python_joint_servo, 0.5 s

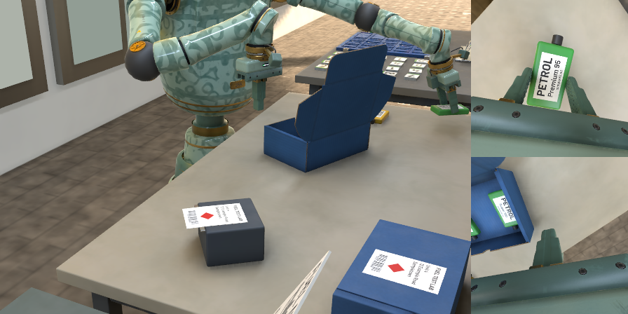R joints 67 36 -58 111 127 -142 122, 446 -168 167, 0 0 -100, -3 -100 0, 0. L joints 67 46 -62 64 79 -97 105, 596 468 75, 17 29 -94, 86 -50 0, 55. Torso joints 328. Base. Camera 1435 -1025 589, -72 57 -40, 62 78 0
right.servo_j([1.176, 0.627, -1.017, 1.938, 2.210, -2.477, 2.131])
right.gripper.move(0.000)
left.servo_j([1.173, 0.805, -1.079, 1.124, 1.385, -1.689, 1.837])
left.gripper.move(0.055)
torso.move(0.328)
base.move(0.000, 0.000, 0.000)

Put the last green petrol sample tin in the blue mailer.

right.servo_j([1.177, 0.627, -1.018, 1.939, 2.210, -2.477, 2.132])
left.servo_j([1.154, 0.912, -1.147, 1.684, 1.536, -1.885, 2.059])
left.gripper.move(0.050)
